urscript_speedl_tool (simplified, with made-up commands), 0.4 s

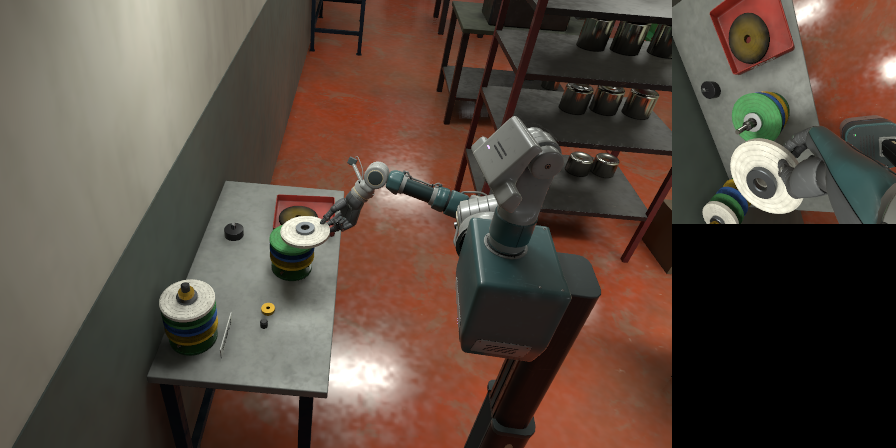R 21 990 1228, -84 32 -44, 18 93 33, 8, tips 20 56 115, 22 81 127, 3 76 126, -10 40 66, -22 39 60. Base. Camera 1246, 4 63 78, 100 -6 0

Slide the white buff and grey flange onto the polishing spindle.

speedl(in_tool([0.186, 0.046, -0.002, 0.00, -0.01, -0.02]), a=5)
rq_move(255)
set_thumb([0.000, 0.000, 0.000])
set_index([0.000, 0.000, 0.000])
set_middle([0.000, 0.000, 0.000])
set_ring([0.000, 0.000, 0.000])
set_little([0.000, 0.000, 0.000])
set_base([0.000, 0.000, 0.000])
